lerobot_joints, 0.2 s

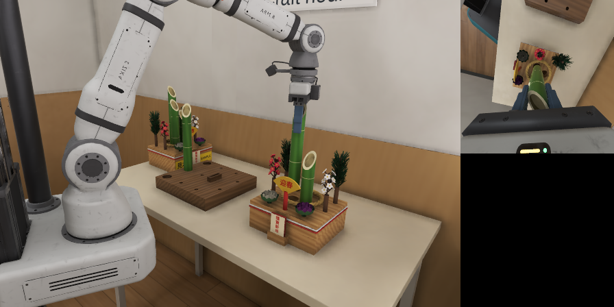R joints 2 19 94 0 68 42, 580 -17 297, -1 0 -100, 70 72 -1, 32. Torso joints 433. Base. Camera 70 -748 507, 37 87 -31, 92 -39 1
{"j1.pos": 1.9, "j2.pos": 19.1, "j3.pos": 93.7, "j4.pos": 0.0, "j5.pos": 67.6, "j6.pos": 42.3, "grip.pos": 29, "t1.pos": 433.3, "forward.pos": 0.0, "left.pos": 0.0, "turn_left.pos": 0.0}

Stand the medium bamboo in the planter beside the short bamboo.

{"j1.pos": 1.9, "j2.pos": 19.4, "j3.pos": 94.5, "j4.pos": 0.0, "j5.pos": 66.6, "j6.pos": 42.4, "grip.pos": 0, "t1.pos": 433.4, "forward.pos": 0.1, "left.pos": 0.0, "turn_left.pos": 0.0}
